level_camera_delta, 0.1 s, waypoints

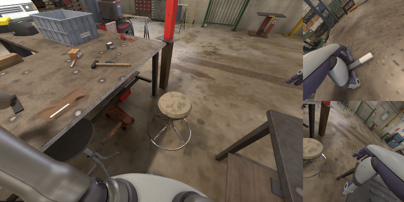R 454 224 242, 0 100 0, 50 0 86, 106, tips 16 -12 136, 28 115 137, 6 116 138, -18 116 134. L -723 509 173, 0 100 0, 42 0 91, 12, tips 17 -27 113, 25 -75 114, 6 -36 98, -11 -31 88. Camera 503, 0 74 67, 100 0 0

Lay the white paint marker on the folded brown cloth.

R500500500 L500500500500500500494t500495499i499505500m500500500r500500500
